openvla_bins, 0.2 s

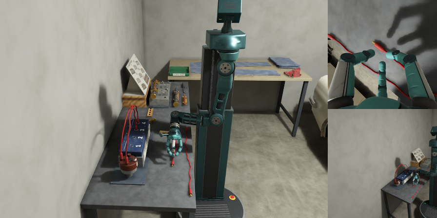R 61 281 1718, -4 100 -2, 10 2 99, 29, tips 0 -30 152, 17 10 152, -16 10 152. Base. Camera 1069, -1 -90 -44

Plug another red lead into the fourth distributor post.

128 128 128 128 128 128 51 128 128 128 128 128 128 128 128 128 130 128 128
